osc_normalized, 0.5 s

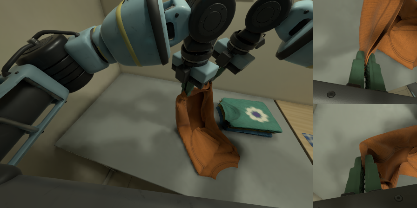R 583 -176 1014, 19 17 -97, -72 -64 -26, 4. L 484 -67 1014, 12 -6 -99, -75 -66 -5, 5. Base. Head 6 49. Camera 210 7 1254, 66 7 -75, 10 -99 0

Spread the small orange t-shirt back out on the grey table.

[-0.169, -0.147, -0.001, 0.003, -0.007, -0.118, 0.95, -0.121, -0.110, -0.001, 0.003, -0.004, -0.114, 1.00, 0.096, -0.098, 0.109, 0.000, 0.000]
